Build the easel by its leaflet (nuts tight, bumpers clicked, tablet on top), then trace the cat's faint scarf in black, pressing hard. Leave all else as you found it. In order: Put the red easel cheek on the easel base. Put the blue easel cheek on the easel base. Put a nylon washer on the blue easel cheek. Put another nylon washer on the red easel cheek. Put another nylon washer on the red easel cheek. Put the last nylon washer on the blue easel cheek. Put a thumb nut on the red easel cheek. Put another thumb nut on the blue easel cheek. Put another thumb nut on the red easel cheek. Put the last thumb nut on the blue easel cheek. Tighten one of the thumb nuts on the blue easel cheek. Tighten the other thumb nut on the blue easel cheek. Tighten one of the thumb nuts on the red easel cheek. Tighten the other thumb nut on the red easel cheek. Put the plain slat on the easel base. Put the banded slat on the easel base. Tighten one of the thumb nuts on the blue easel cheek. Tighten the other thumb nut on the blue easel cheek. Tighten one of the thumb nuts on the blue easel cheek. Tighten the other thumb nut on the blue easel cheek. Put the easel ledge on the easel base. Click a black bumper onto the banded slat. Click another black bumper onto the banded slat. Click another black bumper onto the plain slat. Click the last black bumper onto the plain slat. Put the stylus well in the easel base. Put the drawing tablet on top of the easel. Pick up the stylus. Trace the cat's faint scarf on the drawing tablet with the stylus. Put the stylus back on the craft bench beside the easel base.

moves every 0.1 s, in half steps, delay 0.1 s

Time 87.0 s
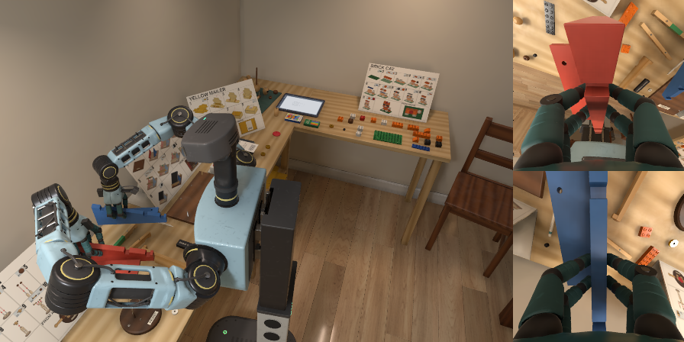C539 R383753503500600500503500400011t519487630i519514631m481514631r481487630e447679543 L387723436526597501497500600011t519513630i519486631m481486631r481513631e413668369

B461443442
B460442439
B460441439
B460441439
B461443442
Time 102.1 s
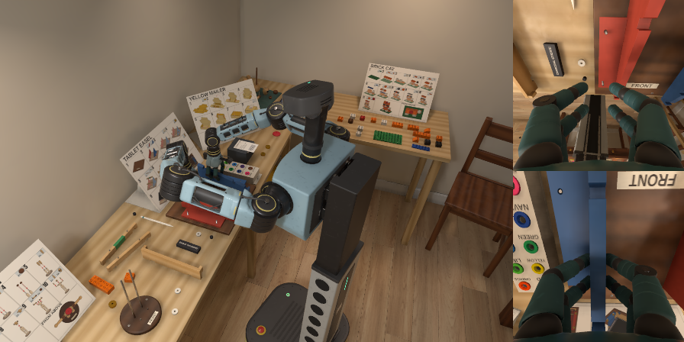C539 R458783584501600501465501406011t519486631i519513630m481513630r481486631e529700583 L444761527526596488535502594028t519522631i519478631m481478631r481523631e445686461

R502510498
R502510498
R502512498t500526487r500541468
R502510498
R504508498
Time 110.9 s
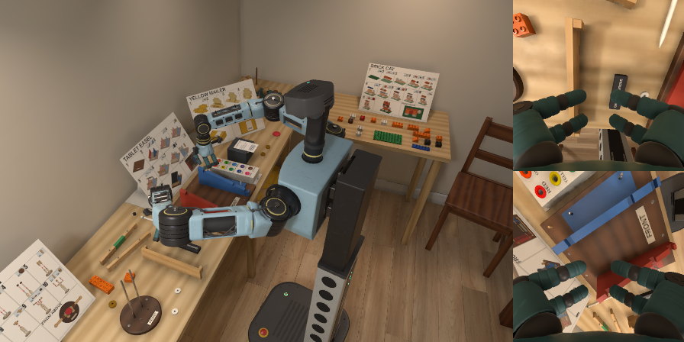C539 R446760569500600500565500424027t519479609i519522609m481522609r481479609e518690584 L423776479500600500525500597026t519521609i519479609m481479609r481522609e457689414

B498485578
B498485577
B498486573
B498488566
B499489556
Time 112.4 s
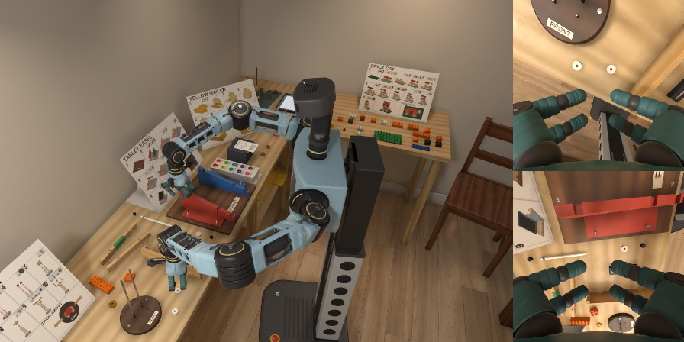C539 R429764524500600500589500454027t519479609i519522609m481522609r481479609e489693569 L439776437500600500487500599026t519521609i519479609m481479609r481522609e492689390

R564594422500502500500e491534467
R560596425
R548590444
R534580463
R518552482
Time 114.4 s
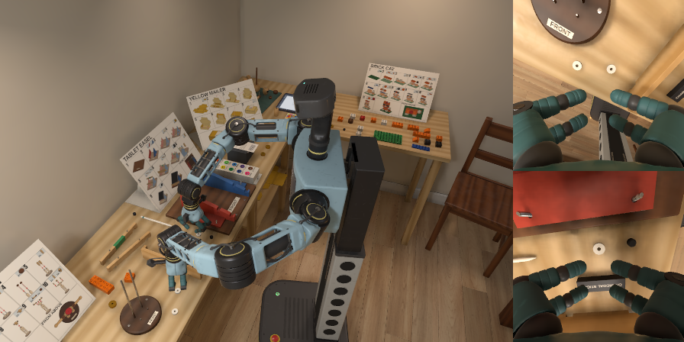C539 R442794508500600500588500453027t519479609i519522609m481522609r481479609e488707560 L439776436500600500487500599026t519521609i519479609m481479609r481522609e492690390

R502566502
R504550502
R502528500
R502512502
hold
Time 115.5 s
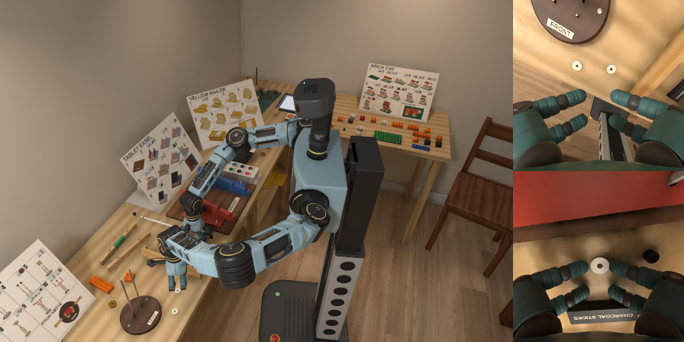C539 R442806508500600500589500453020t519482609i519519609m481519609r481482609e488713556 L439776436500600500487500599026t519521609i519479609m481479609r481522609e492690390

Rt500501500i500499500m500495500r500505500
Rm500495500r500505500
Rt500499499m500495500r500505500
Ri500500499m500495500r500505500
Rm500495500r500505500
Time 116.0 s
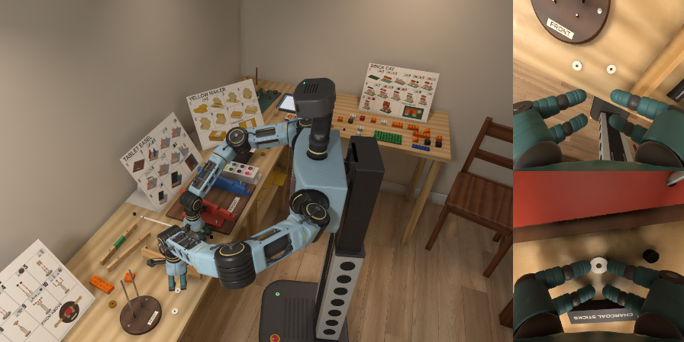C539 R442805508500600500589500453017t519484609i519517610m481512609r481489609e488713556 L439776436500600500487500599026t519521609i519479609m481479609r481522609e492690390

Rm500495500r500505500
Rm500499500r500501500
Rt500503498i500495497m500497497r500502497
Rr500502497
Rt500503499i500495498m500497497r500503498
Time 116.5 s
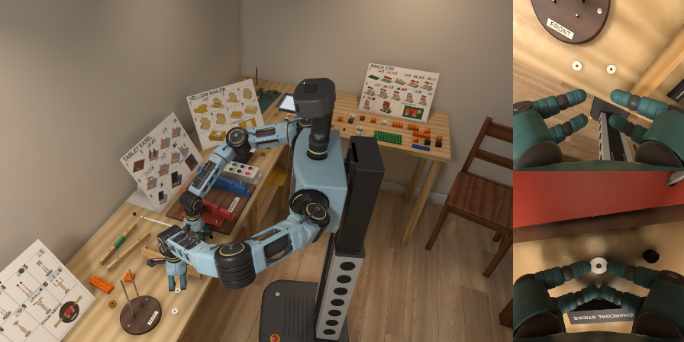C539 R442806508500600500589500453015t519485608i519516608m481507609r481493608e488713556 L439776436500600500487500599026t519521609i519479609m481479609r481522609e492690390

hold
Rm500497498r500503498
Rt500502500i500496499m500496498r500504498
Rt500503499i500496498m500495497r500504497
Ri500495497r500505497
R502498502t500504498i500494497m500494497r500506497
Ri500493496m500494496r500506496
R502496500t500505497m500493495r500507495
R504494500i500492495
R504492500i500491494m500492494r500508494
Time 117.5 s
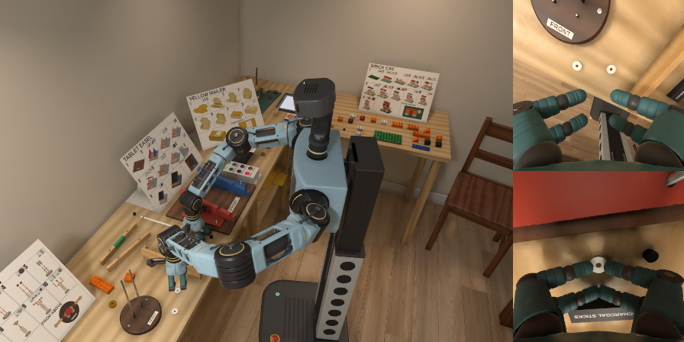C539 R442805508500600500589500453011t519487608i519514608m481506608r481495608e488713556 L439776436500600500487500599026t519521609i519479609m481479609r481522609e492690390

R504488502
R502478502
R502466502
R502470502
R502482502
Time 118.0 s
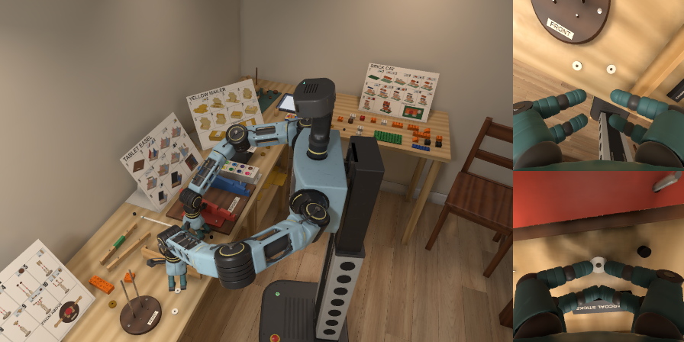C539 R442801508500600500589500453011t519487608i519514608m481506608r481495608e488711558 L439776436500600500487500599026t519521609i519479609m481479609r481522609e492690390

hold
hold
hold
R507476513 L500508476500522500500e507516489
R511452529 L497518451500544500500e516526477
R519428554 L495530431500566500500
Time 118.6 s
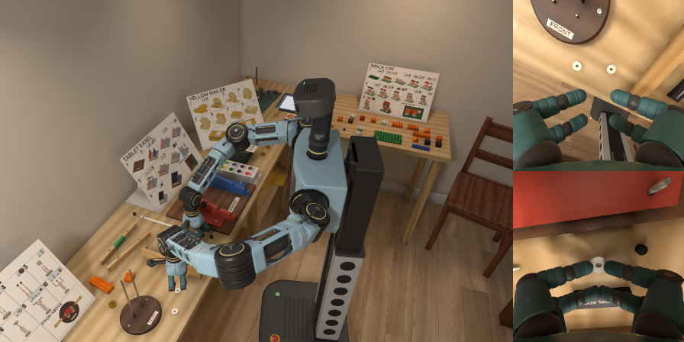C539 R442798509500600500589500454011t519487608i519514608m481506608r481495608e488707561 L439777435500600500493500600026t519521609i519479609m481479609r481522609e493691388

R525418575 L495536427500574500500
R531412589e525434595 L498548440500564500500
R533412596e535434596 L498556456498546502500
R531420589 L500544476498526502500
R526432579
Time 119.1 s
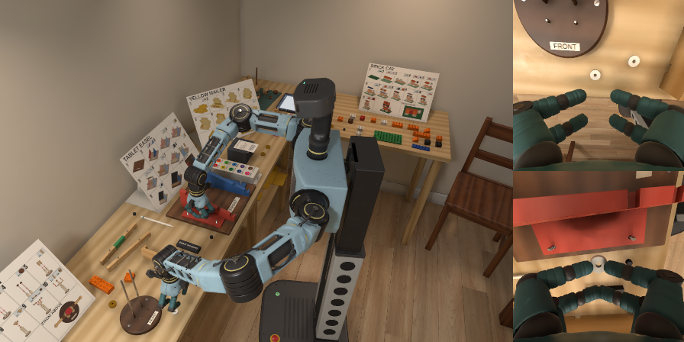C539 R446783523499600500589501453011t519487608i519514608m481506608r481495608e492696577 L438785422501600500534499594026t519521609i519479609m481479609r481522609e496696385

R519454552
L502500500
hold
hold
hold
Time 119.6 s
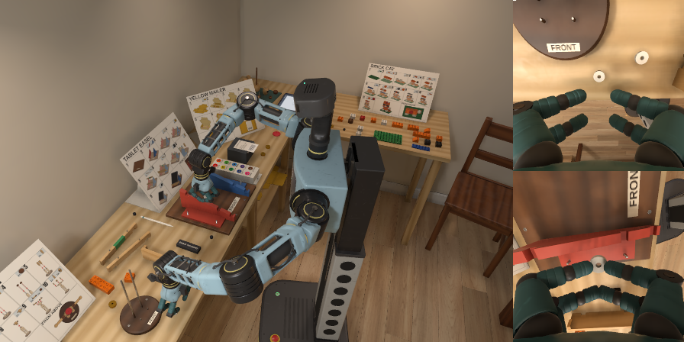C539 R450774533499600500589500453011t519487608i519514608m481506608r481495608e497690587 L438788421500600500539500592026t519521609i519479609m481479609r481522609e496698385

hold
hold
hold
L504524502
L506550503
L506574503
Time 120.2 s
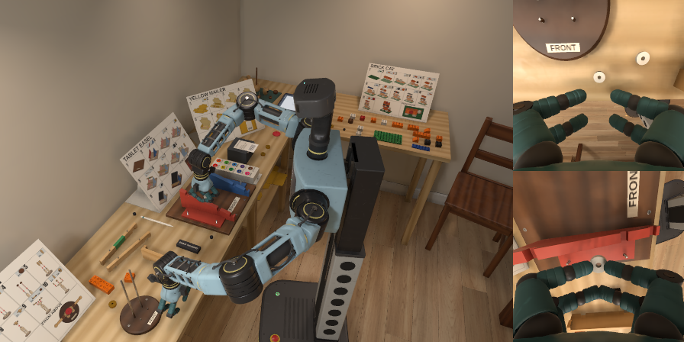C539 R450774533500600500589500454011t519487608i519514608m481506608r481495608e497690587 L438792421500600500539500592026t519521609i519479609m481479609r481522609e495699386

L504576500
L504566500
L504550500
L504528500
L502512500
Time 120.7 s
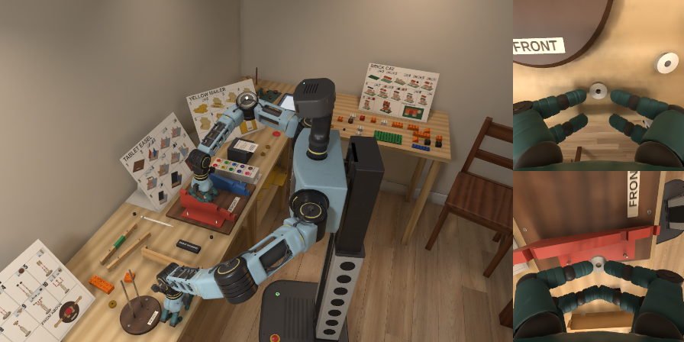C539 R450774533500600500589500453011t519487608i519514608m481506608r481495608e497690587 L438805421501600500539500592026t519521609i519479609m481479609r481522609e492705390

hold
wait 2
Lt500495500i500505500m500505500r500495500
hold
Lt500495500i500505500m500505500r500495500
Lt500495500i500505500m500505500r500495500
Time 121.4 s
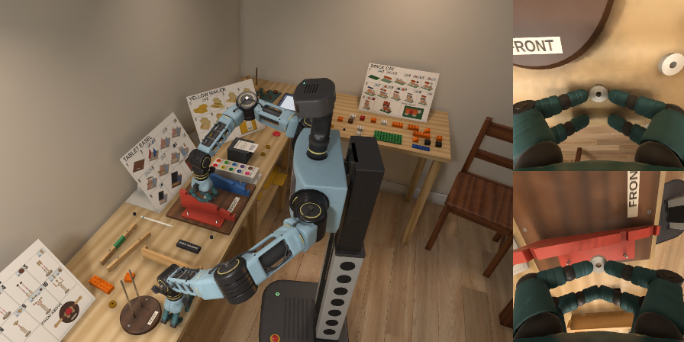C539 R450774533500600500589500453011t519487608i519514608m481506608r481495608e497690587 L438806421500600500539500592019t519517609i519482609m481482609r481519609e492705390

Lt500500499i500500499m500505500r500495500
Lt500501500m500505500r500495500
Li500499499m500505500r500495500
Lm500505500r500495500
Lm500505500r500495500
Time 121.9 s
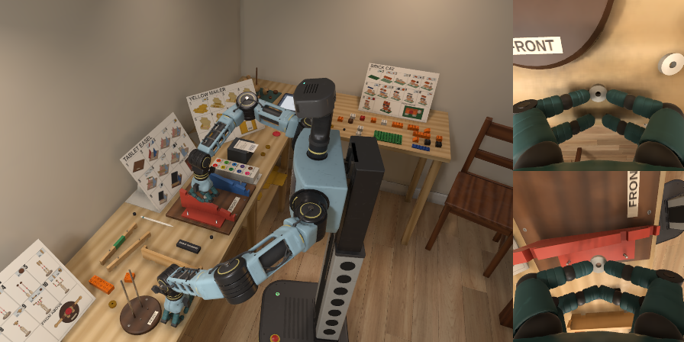C539 R450774533500600500589500454011t519487608i519514608m481506608r481495608e497690587 L438806421500600500539500592018t519516609i519482609m481489609r481511609e492705390

Lm500505500r500495500
Lm500503500r500497500
Lt500497498i500504498m500502497r500498497
Lm500502497r500498497
Lt500497498i500505498m500503497r500497497
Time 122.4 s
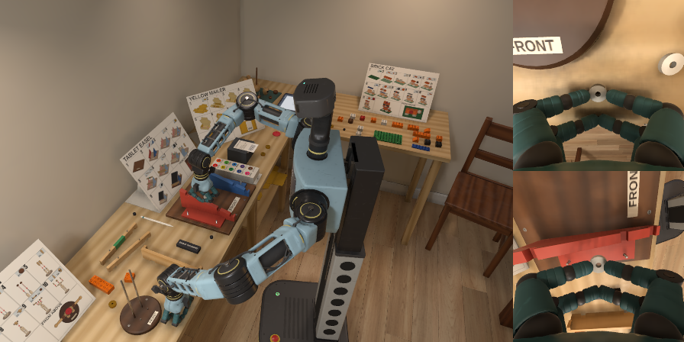C539 R450774533500600500589500454011t519487608i519514608m481506608r481495608e497690587 L438806421500600500539500592014t519515608i519484608m481494608r481507608e492705390

Li500503499
hold
Lt500498500i500503499m500503498r500497498
Lm500504498r500496498
L502498500t500497499i500504498m500505497r500495497
L502498500i500505498
L502496500t500496498i500506497m500506496r500494496
hold
L502494500t500495497i500507495m500507495r500493495
L502492500i500508495m500508495r500492495
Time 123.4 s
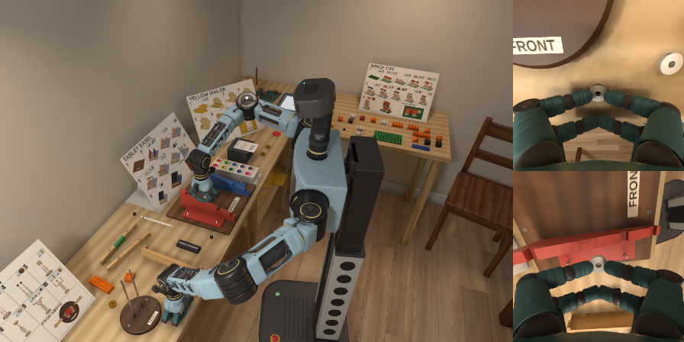C539 R450774533500600500589500454011t519487608i519514608m481506608r481495608e497690587 L438805421500600500539500592011t519513608i519486608m481494608r481506608e492705389

L502488500t500495497
L502476502
L502466502
L502470502
L504482500
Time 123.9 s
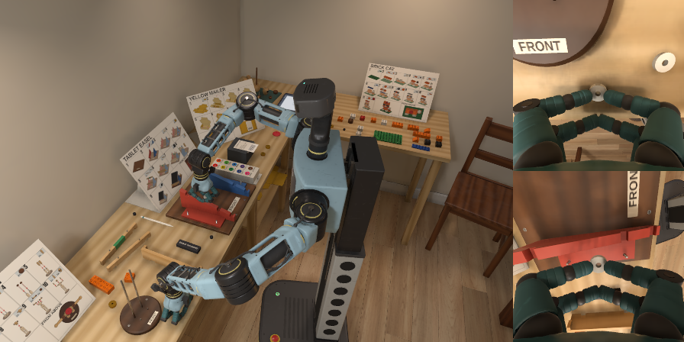C539 R450774533500600500589500454011t519487608i519514608m481506608r481495608e497690587 L438801421500600500539500592011t519513608i519486608m481495608r481506608e493703388

hold
hold
hold
R504496520500528500500 L504478522500510500500i500509494m500508494r500492494
R506494537500556500500 L508458545500524500500
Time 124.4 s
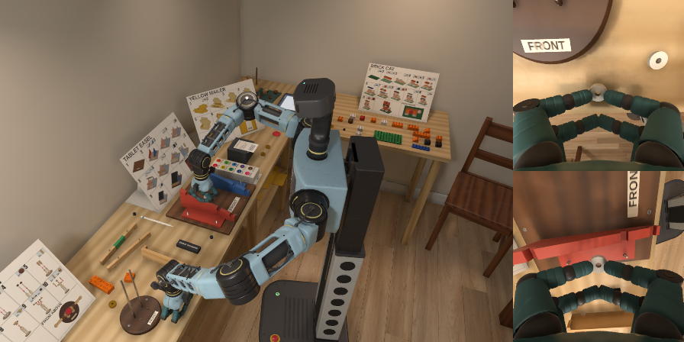C539 R450774533500600500587500451011t519487608i519514608m481506608r481495608e497690587 L438799421500600500540500592011t519513608i519486608m481495608r481506608e494703388

R509492551500578500500e521490530 L513444578500546500500
R511494551500584500500e521488528 L517444598500564500500
R509492547500584500500 L518450608500578500500
R508494541500584500500 L516454606500584500500
R506494537500584500500 L516460602500584500500
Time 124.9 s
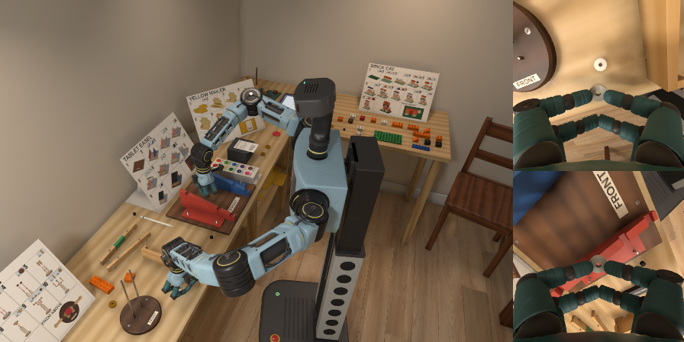C539 R451772543500600500545500411011t519487608i519514608m481506608r481495608e502688594 L441788441499600499576501565011t519513608i519486608m481495608r481506608e490698392

R506494537500586500500e516496520 L516460600500584500500
R508494537500584500500e516492518 L516458604500584500500
R508494537500584500500e515492515 L516456606500582500500
R509496535500584500500e517492516 L517456610500578498500
R507494535500586500500 L518460604502568498500
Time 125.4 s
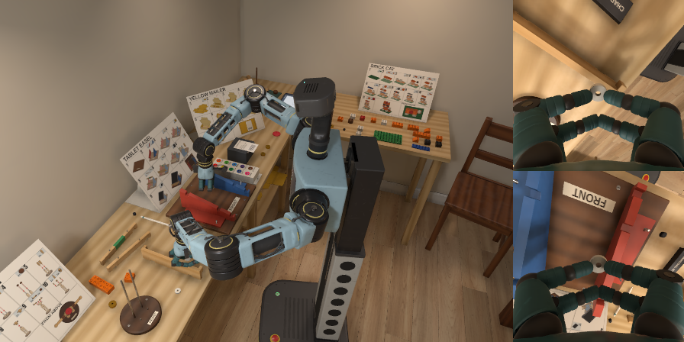C539 R452771550500600500490500400011t519487608i519514608m481506608r481495608e505687597 L444781460499600499599501516011t519513608i519486608m481495608r481506608e484696400

R507496535502586500500 L513470576502546500500
R507494535502584498500 L508484539502522500500
R507494533502584498500
R507494533500584500500
R509494535500584500500e522512522
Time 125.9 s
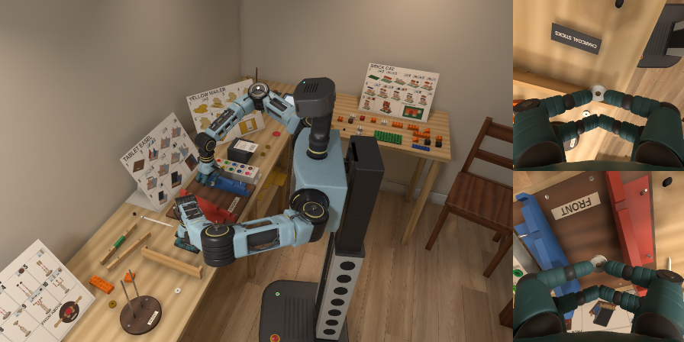C539 R453770559500600500429500430011t519487608i519514608m481506608r481495608e510687602 L445776472500600500599500490011t519513608i519486608m481495608r481506608e480695409

R508494537500584500500e524508522
R510494541500586500500
R508492541502586500500
R510492545502586500500
R509492547502580500500
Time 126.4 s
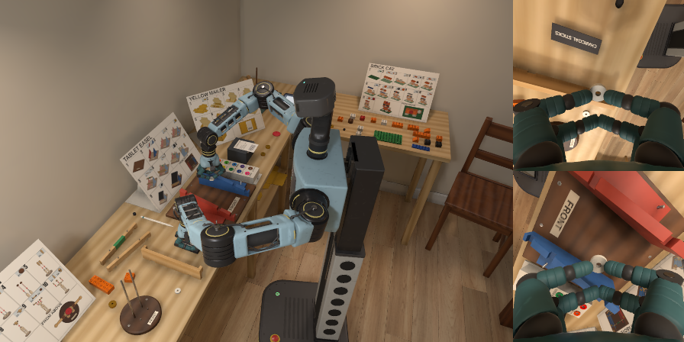C539 R455769567500600500401500485011t519487608i519514608m481506608r481495608e515688607 L445776472500600500599500490011t519513608i519486608m481495608r481506608e480695409

R507494535500556500500
R504496518500530500500
hold
hold
hold
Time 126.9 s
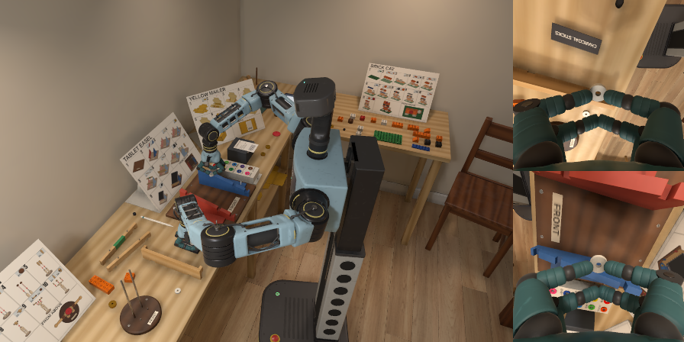C539 R455769572500600500401501510011t519487608i519514608m481506608r481495608e518688608 L445776472500600500599500490011t519513608i519486608m481495608r481506608e480695409

hold
hold
hold
R502498496 L500498496
hold
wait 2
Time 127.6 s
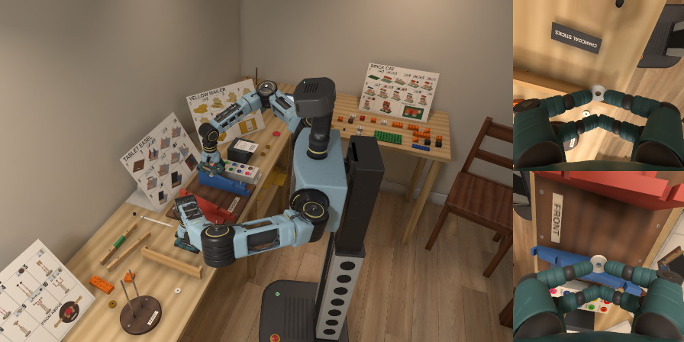C539 R456769572500600500401500510011t519487608i519514608m481506608r481495608e518688608 L445776472500600500599500490011t519513608i519486608m481495608r481506608e480695409

hold
B503500496
B512500482
B524500464
B535499447
L496504504 B541498438
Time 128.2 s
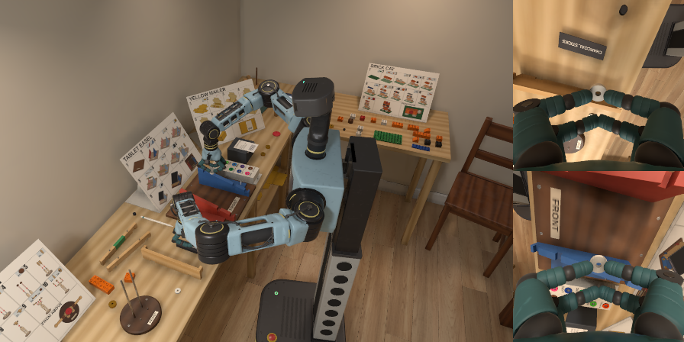C539 R456768579500600500401500517011t519487608i519514608m481506608r481495608e520688613 L439776480499600500599501483011t519513608i519486608m481495608r481506608e465695418

B542498436
B537499443
B528499457
B516499476
hold
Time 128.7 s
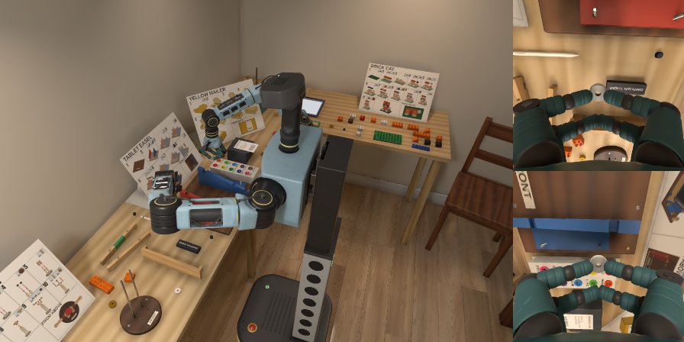C539 R456769603501600500406501535011t519487608i519514608m481506608r481495608e527688623 L420776509500600500594500465011t519513608i519486608m481495608r481506608e438694439

hold
hold
hold
hold
hold
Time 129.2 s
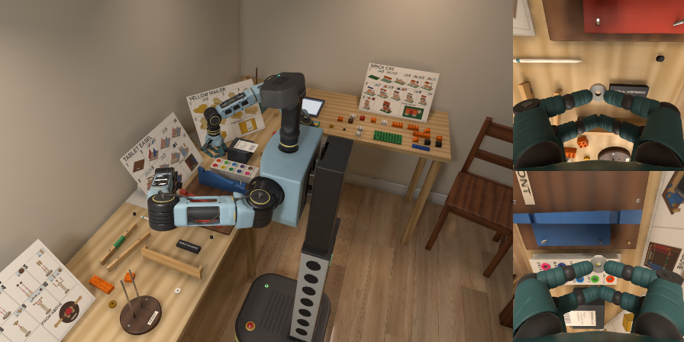C539 R456768603500600500407500536011t519487608i519514608m481506608r481495608e526688622 L421776510500600500593500464011t519513608i519486608m481495608r481506608e438695439

hold
hold
hold
hold
R500504498
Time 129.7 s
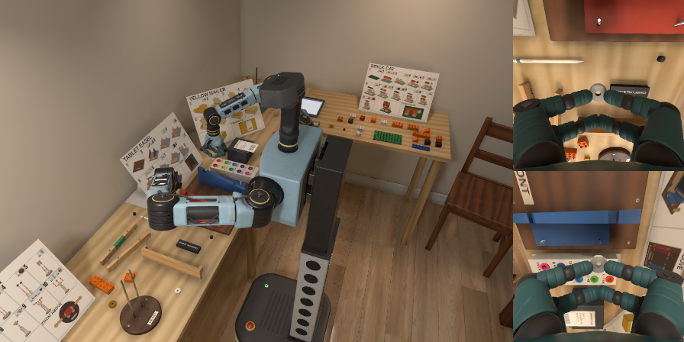C539 R456768603500600500407500536011t519487608i519514608m481506608r481495608e526688623 L421776510500600500593500464011t519513608i519486608m481495608r481506608e438695439

R500526498
R502552498
R502580500
R500594500e476548496
R500594500
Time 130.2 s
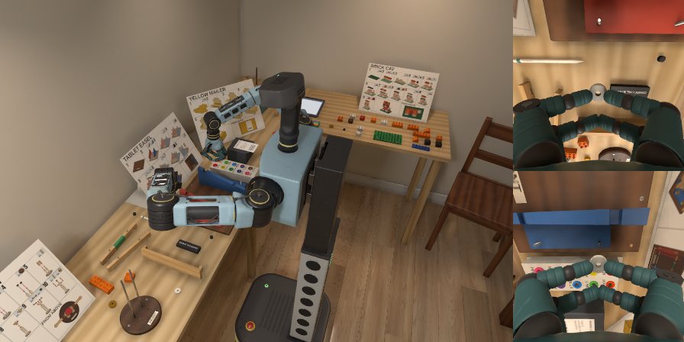C539 R456778603501600500407501536011t519487608i519514608m481506608r481495608e523693622 L420776510500600500593500464011t519513608i519486608m481495608r481506608e438695439

R500582498
R502552498
R502526498
hold
hold
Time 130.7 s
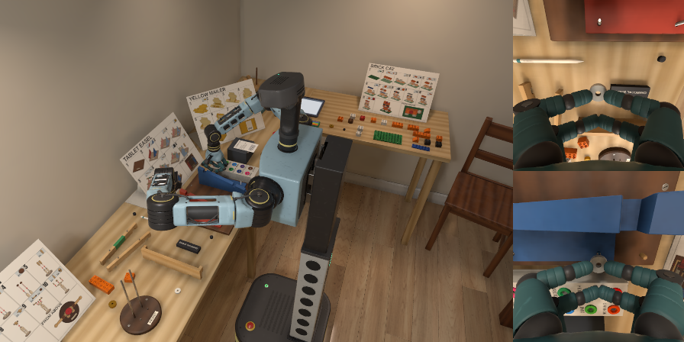C539 R456791603501600500407501536011t519487608i519514608m481506608r481495608e520699621 L420776510500600500593500464011t519513608i519486608m481495608r481506608e438695439

hold
R502498498500500502500
R502502498
R502508498
R502512498500500502500i500490493
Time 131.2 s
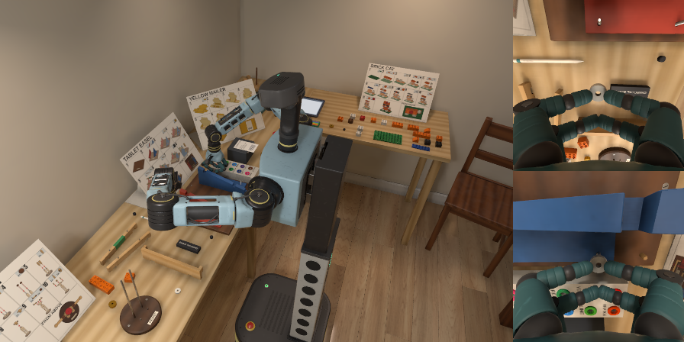C539 R456792603500600500407500536011t519487608i519514608m481506608r481495608e521699621 L420776510500600500593500464011t519513608i519486608m481495608r481506608e438695439

R502514498
R502512498
R502512498
R500512498
R500514498
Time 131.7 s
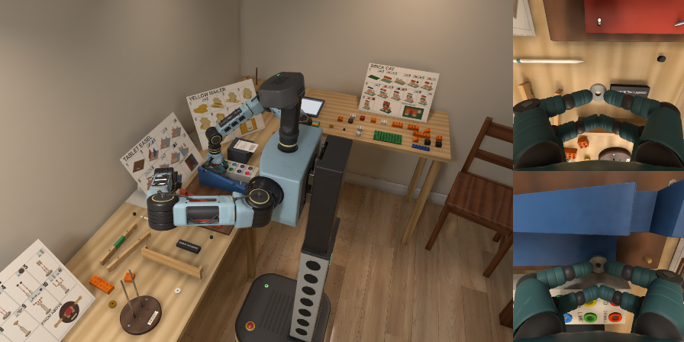C539 R456795603499600499407499536011t519486608i519514608m481506608r481495608e520700621 L420776510500600500593500464011t519513608i519486608m481495608r481506608e438695439

R502514498
R502514498
R502512498
R500510498
hold
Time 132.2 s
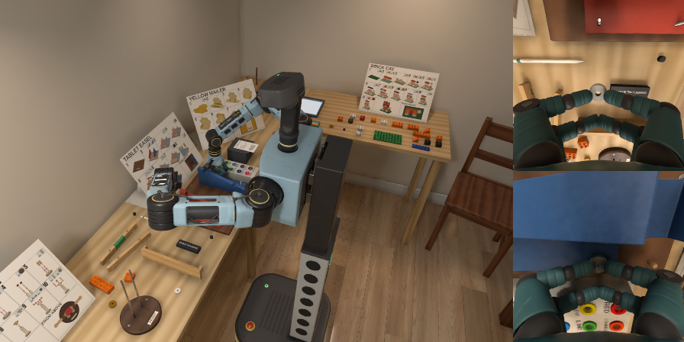C539 R456798603499600499407499536011t519486608i519514608m481506608r481495608e519702621 L420776510500600500593500464011t519513608i519486608m481495608r481506608e438695439

hold
hold
Rt500505498i500492495m500493496r500506496
Rt500502499i500497498m500497498r500502498
Rt500499500i500501500m500501500r500499500
Rt500497500i500503500m500503500r500497500
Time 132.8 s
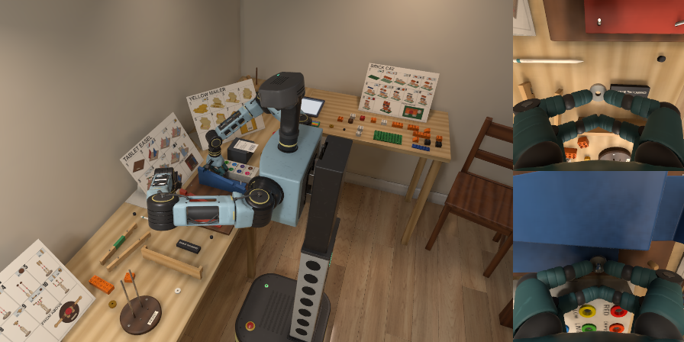C539 R456798603499600499407499536011t519486609i519513608m481506608r481495608e519702620 L420776510500600500593500464011t519513608i519486608m481495608r481506608e438695439

Rt500495500i500506500m500505500r500495500
Rm500511500r500489500
Ri500503501
Rr500492500
Rm500504500
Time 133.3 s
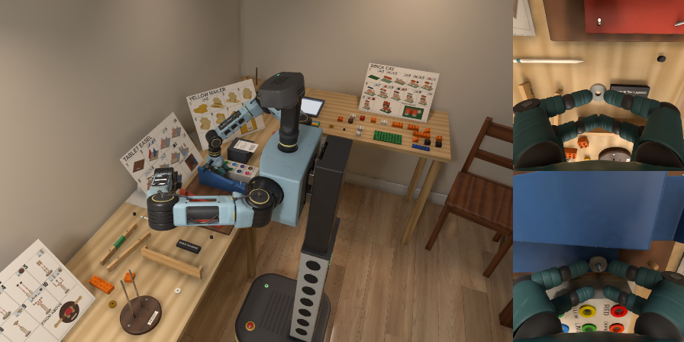C539 R456798603499600499407499536021t519481609i519519608m481516609r481484609e519702620 L420776510500600500593500464011t519513608i519486608m481495608r481506608e438695439

hold
hold
R502472498 L513510527
R502444500 L526522561
R500412500e521460508 L539540594
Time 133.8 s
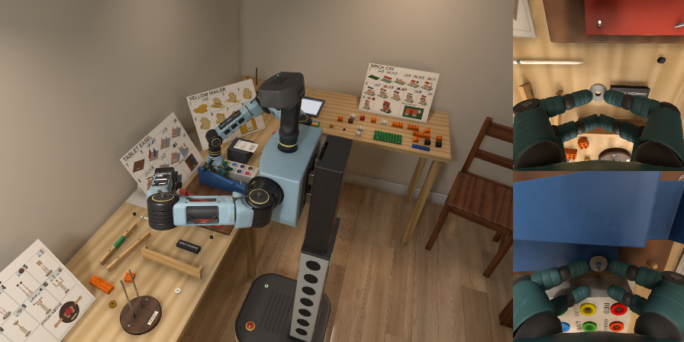C539 R456795603499600500407499536022t519481609i519519609m481519609r481481609e520701621 L422778513500600500593500464011t519513608i519486608m481495608r481506608e437696443

R500398502 L544552607
R500394500 L537564590e509542595
R500402498 L528568563e511542573
R500432496 L515550532e508530539
R500464496 L507528511e505520515
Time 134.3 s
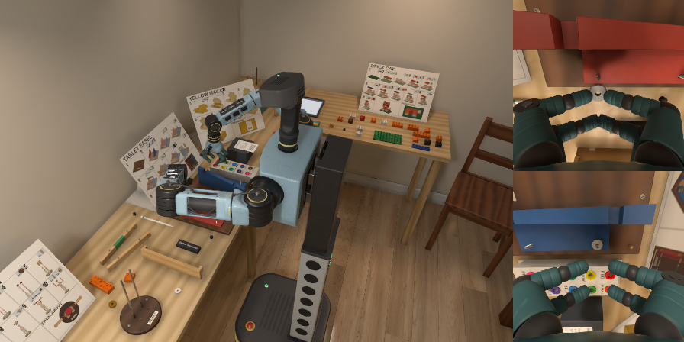C539 R455775604498600500407498536022t519481609i519519609m481519609r481481609e526693623 L429790531500600499593500464011t519513608i519486608m481495608r481506608e439704461

Le502506504
L502500498
hold
hold
hold
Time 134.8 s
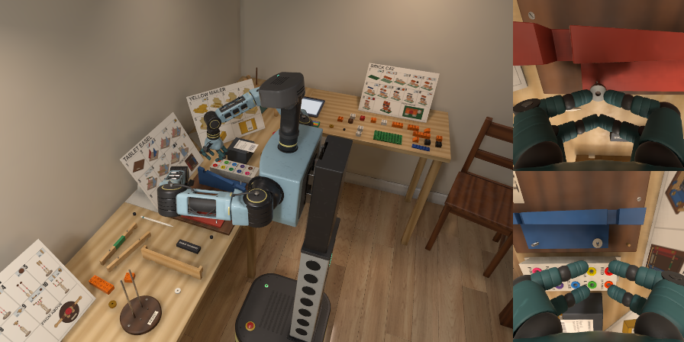C539 R455774604499600499407499536022t519481609i519519609m481519609r481481609e526692623 L429791531500600500593500464011t519513608i519486608m481495608r481506608e439704461

hold
L500502498
L500506498
L500512498
L500514496
L502514496
L502512498
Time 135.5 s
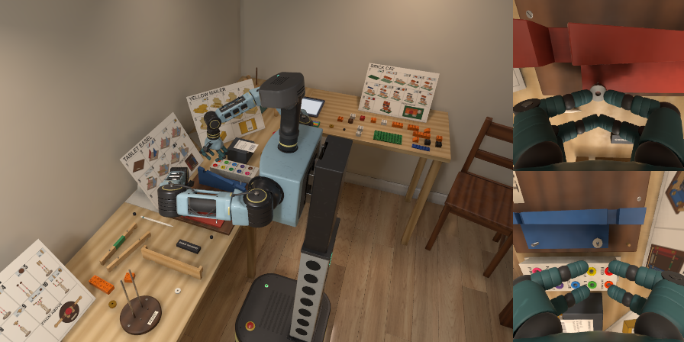C539 R455774604499600499407499536022t519481609i519519609m481519609r481481609e526692623 L428793531500600500593500464011t519513608i519486608m481495608r481506608e439706462

L502512498
L500514498
L500514498
L500514498
L502512498
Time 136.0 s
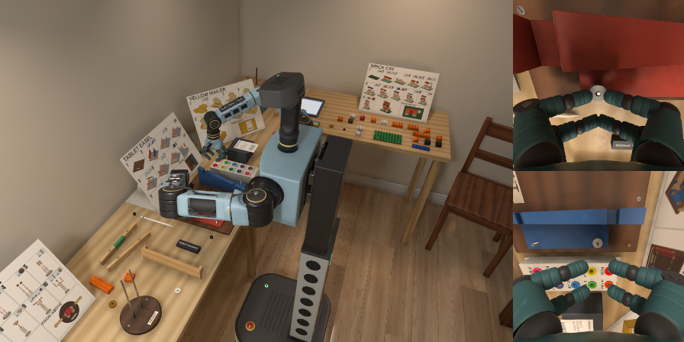C539 R455774604499600499407499536022t519481609i519519609m481519609r481481609e526692623 L429796531500600500593500464011t519513608i519486608m481495608r481506608e439708463

L502512498
L500508498
hold
hold
hold
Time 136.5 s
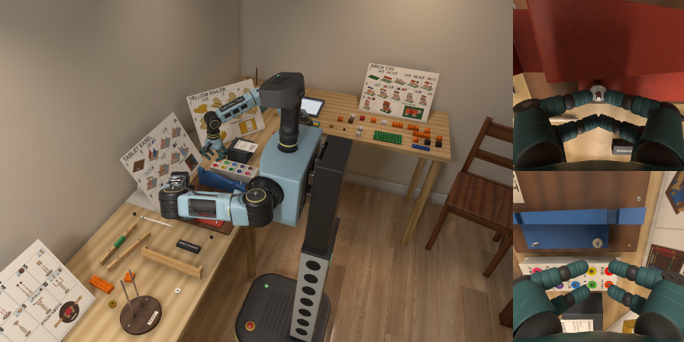C539 R455774604499600499407499536022t519481609i519519609m481519609r481481609e526692623 L428798531500600500593500464011t519513608i519486608m481495608r481506608e440709463

Lt500497499i500505497m500504497r500496497
Lt500500499i500500499m500501500r500501500
Lt500502500i500498500m500498500r500502500
Lt500504500i500495500m500496500r500504500
Lt500507501i500494501m500488500r500511500
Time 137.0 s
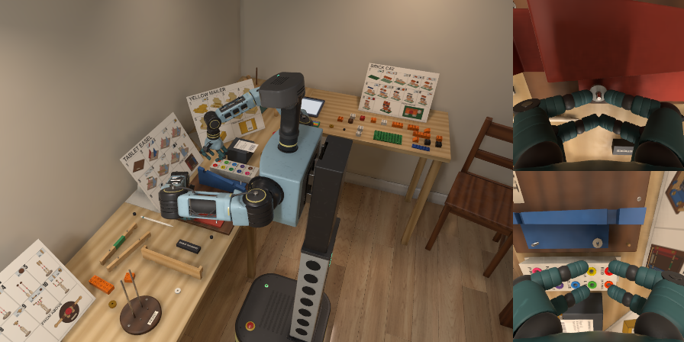C539 R455774604499600499407499536022t519481609i519519609m481519609r481481609e526692623 L428798531500600500593500464012t519514608i519486608m481494609r481507609e440709463

Lt500503501i500497501m500489500
hold
L502500496m500496500r500504500
hold
Lt500501500
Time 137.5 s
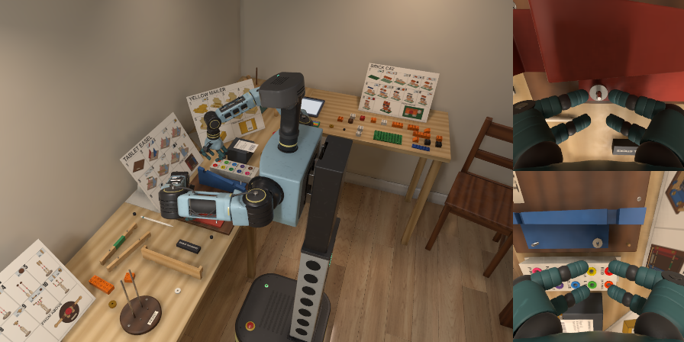C539 R455774604499600499407499536022t519481609i519519609m481519609r481481609e526692623 L428798531500600500593500464021t519518609i519481609m481482609r481518609e440709463

hold
hold
R510500475500472500500t500497500i500502500m500502500r500498500 L495472489500504500500t500502500i500497500m500497500r500503500
R519500450500446500500 L488448477500514500500t500502500
R526502434500422500500i500502500m500502500 L473436451500536500500r500502500e487458447
R527502432500414500500 L463444426500558500500i500499500e489462431
